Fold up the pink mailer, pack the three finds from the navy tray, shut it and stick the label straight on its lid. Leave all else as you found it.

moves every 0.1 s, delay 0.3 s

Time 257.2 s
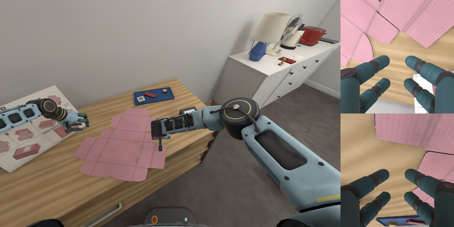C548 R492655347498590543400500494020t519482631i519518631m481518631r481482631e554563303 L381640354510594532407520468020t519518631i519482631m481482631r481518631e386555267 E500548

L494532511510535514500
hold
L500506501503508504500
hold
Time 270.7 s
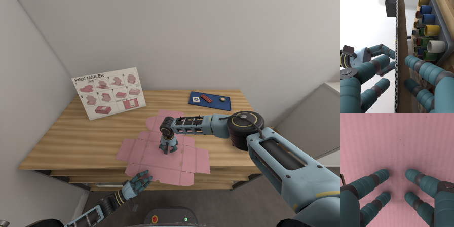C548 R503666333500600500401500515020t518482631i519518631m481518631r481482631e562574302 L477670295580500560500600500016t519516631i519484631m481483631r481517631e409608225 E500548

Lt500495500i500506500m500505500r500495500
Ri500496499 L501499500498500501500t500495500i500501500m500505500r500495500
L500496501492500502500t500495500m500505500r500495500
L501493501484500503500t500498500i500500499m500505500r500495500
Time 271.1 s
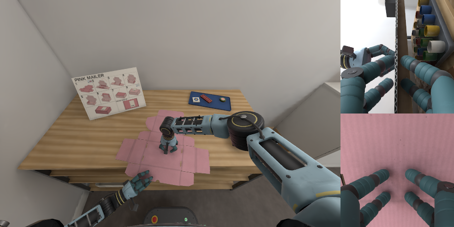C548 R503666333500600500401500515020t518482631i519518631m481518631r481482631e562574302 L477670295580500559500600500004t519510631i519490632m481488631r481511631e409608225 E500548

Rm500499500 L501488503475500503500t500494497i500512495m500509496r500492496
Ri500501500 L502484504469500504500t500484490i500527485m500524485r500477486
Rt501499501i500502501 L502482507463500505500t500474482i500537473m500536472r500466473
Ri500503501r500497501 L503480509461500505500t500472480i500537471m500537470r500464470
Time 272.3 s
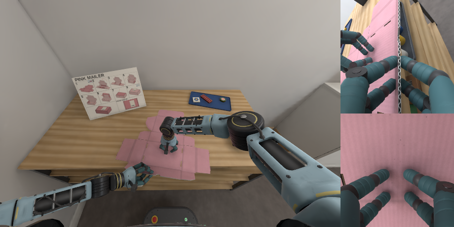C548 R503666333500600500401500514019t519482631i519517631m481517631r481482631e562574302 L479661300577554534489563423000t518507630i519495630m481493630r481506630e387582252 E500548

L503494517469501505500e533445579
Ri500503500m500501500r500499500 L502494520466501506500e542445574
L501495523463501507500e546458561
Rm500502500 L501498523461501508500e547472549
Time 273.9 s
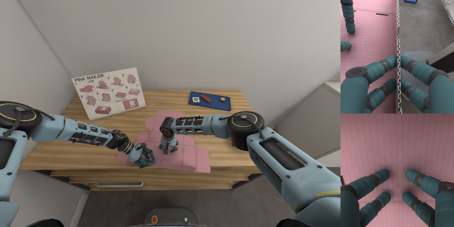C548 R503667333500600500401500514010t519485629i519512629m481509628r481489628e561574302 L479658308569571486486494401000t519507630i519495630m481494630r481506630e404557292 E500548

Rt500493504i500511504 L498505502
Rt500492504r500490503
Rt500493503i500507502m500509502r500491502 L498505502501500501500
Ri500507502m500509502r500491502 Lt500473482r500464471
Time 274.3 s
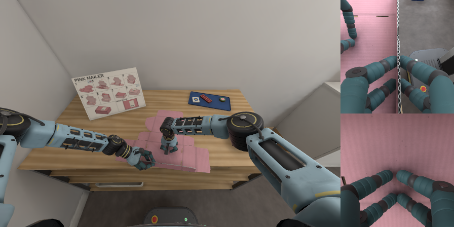C548 R503667333500600499401501514008t518486629i519510629m481509628r481491629e561574302 L479658307570570489485499401000t519507630i519495630m481494630r481506630e402558290 E500548

Rt500493503m500509502r500492502 Li500536470m500535472
Ri500507502m500508502r500493502
R501502499t500501502i500499502m500500502r500501502 L498505503
R503481494500500502500t500503501i500497501m500497501r500503501e516485505
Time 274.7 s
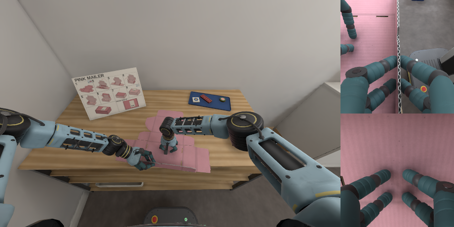C548 R503667333500600500401500514016t518484630i519516630m481516630r481483630e561574302 L479658307570571489485499401000t519507630i519495630m481494630r481506630e402558290 E500548

R507459486499501505500t500505500i500495500m500496500r500504500e532471508
R513443472498501510500t500507499i500493499m500494499r500506499
R522443457496501515500t500507499i500494499m500494499r500506499
R530452445495500519500t500506500i500494500m500495500r500505500
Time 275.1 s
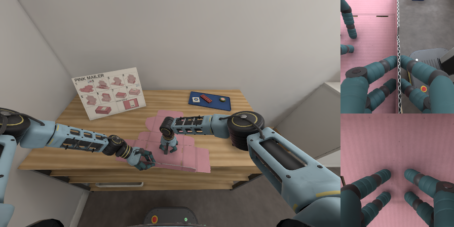C548 R503662331498600500401498515012t518486632i519515632m481516632r481485632e565570303 L480658307570570489485499401000t519507630i519495630m481494630r481506630e403557290 E500548

R536463438495500522500t500505500i500495500m500495500r500505500
R540477434496500524500i500496500m500496500r500504500e590492457
R544490431497499525500i500496500m500495500r500505500e587499443
R546504432498499526500m500495500r500504500
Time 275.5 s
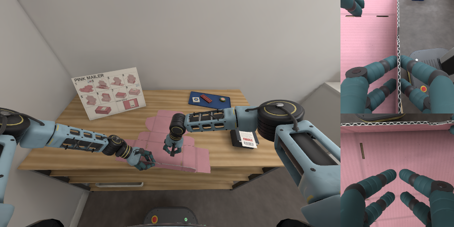C548 R510647319483599497403484516000t518493631i519509631m481511631r481490631e590562299 L479658307570571489485499401000t519507630i519495630m481494630r481506630e402557290 E500548

R546517437501499526500t500505498i500494497m500496498r500504498
R542533451508501523500i500493497m500495498r500505498
R535543470512502519500
R522540500512502512500
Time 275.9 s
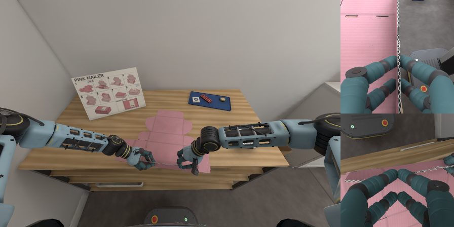C548 R523645298457590495411458516000t518494632i519507632m481507632r481493631e616563279 L479658307570571489485499401000t519507630i519495630m481494630r481506630e402557290 E500548

R509531526508501506500m500496498
R498518546i500494497r500504498e485508523
R490510554502501500500e480507530
R482504556t500504498e476507533
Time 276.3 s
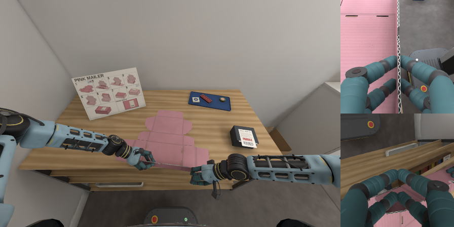C548 R533657290439579505421439511000t518495631i519507631m481507631r481494631e623567268 L479658308570571489485499401000t519507630i519495630m481494630r481506630e402558290 E500548

R474502553501500499500
R466500547500497499500t500503498i500495497
R459499536500495500500
R455498515500492500500i500495498
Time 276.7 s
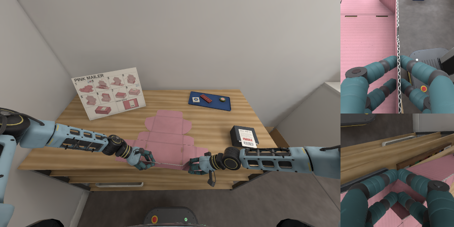C548 R529660309439579507422438510000t518495631i519507631m481506631r481494631e616569278 L479658307570571489486499401000t519507630i519495630m481494630r481506630e402557290 E500548

R455498496501491500500
R461497482501491500500e477501518
R471498478500493500500t500503499i500496498m500497498e484498513
R483498483500496500500
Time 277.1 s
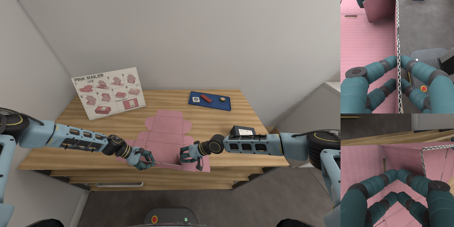C548 R516660316438579503421438504000t518494631i519507631m481506631r481494631e606572287 L479658307570571489486499401000t519507630i519495630m481494630r481506630e402557289 E500548

R494497492500499500500i500496498
R507491507500502500500t500503499
R519480518500504500500t500503498i500498499r500503498
R530462521500504500500
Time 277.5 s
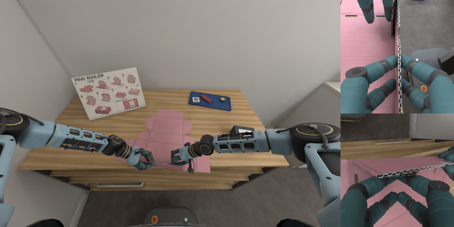C548 R509659311439579499421438499000t518494631i519505630m481507630r481494631e602572290 L479658307570571489485499401000t519508630i519496629m481494630r481506630e402557289 E500548

R533451516
R525459508
Rt500502499i500497498
hold
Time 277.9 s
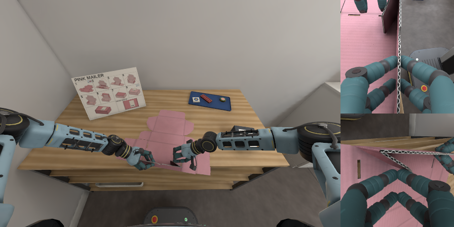C548 R515652316439579502421439502000t518494630i519507630m481507630r481494630e609566286 L479658307570571489485500401000t519508630i519496630m481494630r481506630e402557289 E500548

hold
Ri500497499
R500500500
hold
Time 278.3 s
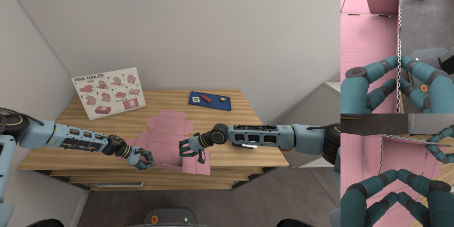C548 R520644317438579502421438502000t518494630i519507630m481507630r481494630e613564284 L479658307570571489485499401000t519508630i519496630m481494630r481506630e402557290 E500548

hold
R499501501
R498501502
hold
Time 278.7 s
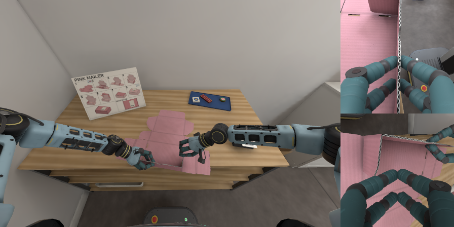C548 R520644317438579502421438502000t518494630i519507630m481507630r481494630e613564284 L479658307570571489485499401000t519508630i519496630m481494630r481506630e402557290 E500548

hold
hold
hold
R518496513497500503500t500499500i500499499m500499499r500501499 L499503501500500499500
R536492527494499505500t500490501i500508501m500507501r500492501 L499501501500500498500
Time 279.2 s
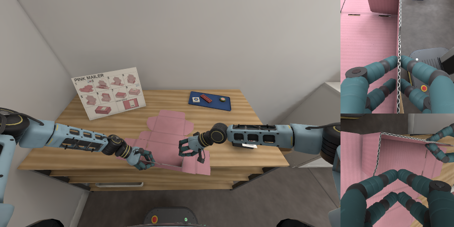C548 R520644318438579502421438502000t518494630i519507630m481507630r481494630e612564284 L479658307570571489485499401000t519508630i519496630m481494630r481506630e402557290 E500548

R551488539492499508500t500481501i500518501m500517501r500483501 L498499501500500496500
R554487544492498510500t500480501i500520501m500519501r500481501 L497497501500499495500
R551488548493499512500e497510500 L496494501499500493500
R546493550496500514500t500494500 L494492500499500492500
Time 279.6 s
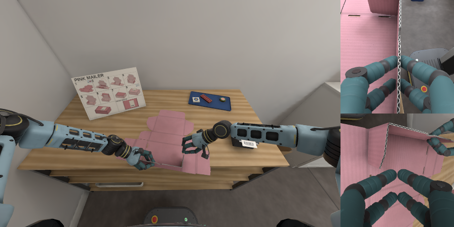C548 R528642324436576497424436505011t518486631i519513631m481512631r481488631e615565280 L479658307571570489485500401000t519508630i519495630m481494630r481506630e402558289 E500548

R536509550502504518500i500503500m500503500 L494491500499500491500
R527524545507507521500 L494491500499500491500
R516526530508507516500t500501500i500499500 L494492500499500491500
R509518515506505509500 L495493500499500492500
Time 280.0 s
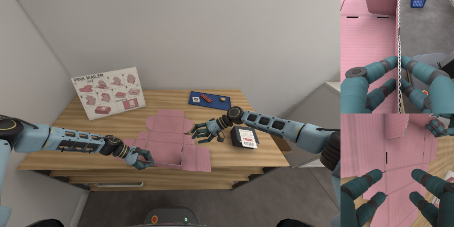C548 R545640342423563494436423509039t518472632i519528631m481526631r481474631e613570280 L478655307577563488485500401000t519508630i519495630m481494630r481506630e398560285 E500548

L496495500499500494500e494510491
Rt500501500i500499500e497507498 Le495507495
L498499499
hold
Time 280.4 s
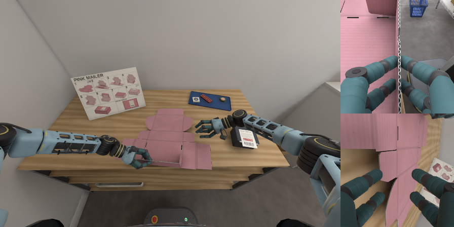C548 R548646348416554501446416507038t518473632i519527631m481526631r481474631e608579281 L476653307581558488485500401000t519508630i519495630m481494630r481506630e395562282 E500548

hold
L500500499
hold
hold
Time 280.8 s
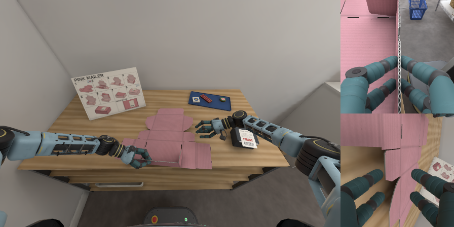C548 R548646348416554502446416507036t518474632i519526631m481526631r481474631e608580281 L476653307581557488485500401000t519508630i519495630m481494630r481506630e395563281 E500548

R499499498 L500500497
hold
R499499498
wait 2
R497508493500501502500
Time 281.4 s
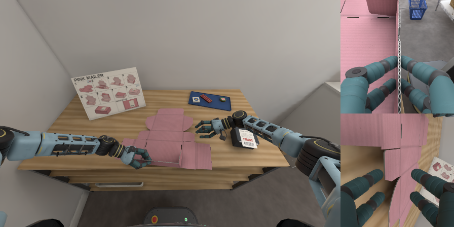C548 R548646348416554502446416507036t518474632i519526631m481526631r481474631e608580280 L476653307581557488485500401000t519508630i519495630m481493630r481506630e395563281 E500548

R494516488500502504500e498515492
R488521487e494521491
R483520490500502503500e491522493
R479518493
R477516495
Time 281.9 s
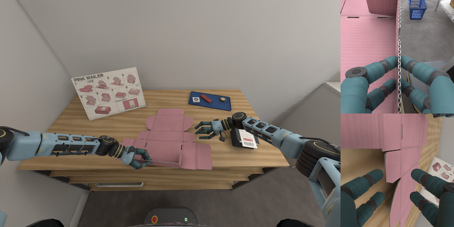C548 R546649346415552503448415507036t518474632i519526631m481526631r481474631e608583278 L476653307581557488485500401000t519508630i519495630m481493630r481506630e395563281 E500548

R483511497
hold
hold
hold
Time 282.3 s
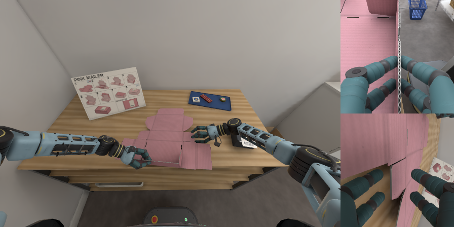C548 R539655344414551504450414508036t518474632i519526631m481526631r481474631e604588278 L476653307581557488485500401000t519508630i519495630m481494630r481506630e395562281 E500548

hold
Rm500492501r500508501
Rm500484496r500516496
Rm500484496r500516496
Rm500484495r500516495
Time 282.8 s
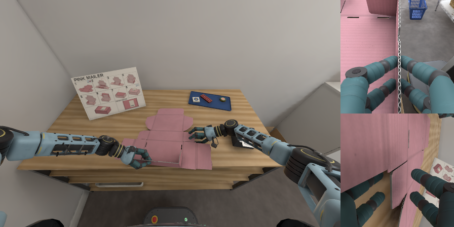C548 R539656344414551504450414508036t518474632i519526631m481525631r481475631e604588278 L476653307581557488485500401000t519508630i519495630m481494630r481506630e395562281 E500548

Rm500485494r500515494
Rm500485493r500515493
Rm500486492r500514492
Rm500486492r500514492
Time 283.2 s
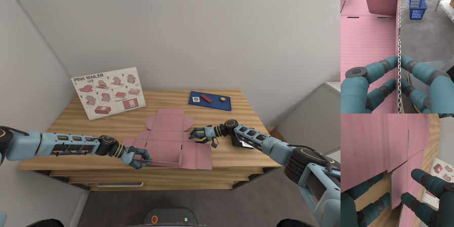C548 R539656344414551504450414508036t518474632i519526631m481509628r481491628e604588278 L476653307581557488485500401000t519508630i519495630m481494630r481506630e395562281 E500548

hold
hold
hold
hold
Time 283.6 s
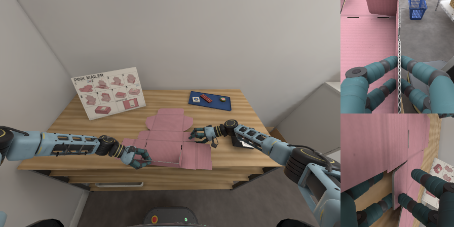C548 R538656344414551504450414508036t518474632i519526631m481507627r481493627e604588278 L476653307581557488485500401000t519508630i519495630m481494630r481506630e395562281 E500548

R501499500
Lt500473483i500536470
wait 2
R500496499499500492500 L500501499500500500500
R498493500498500484500 L501502499500500501500
R493492504497498476500 L504505499500498504500
R489494508497496472500 L506507498500496506500
R484497516498492470500 L510508497500492507500
R479499522498488470500 L513509496500489507500
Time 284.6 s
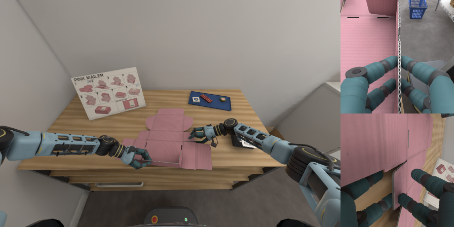C548 R538655344419559503441419509036t518474632i519526631m481507627r481493627e605584280 L476653307581558488485501401000t519508630i519495630m481494630r481506630e395562281 E500548

R473500527500484469500 L517509496500485508500
R468499528501481469500e419482543 L518509496499482507500
R464498526503480469500 L519508497499480506500
R464495521505481470500 L518507497499480505500
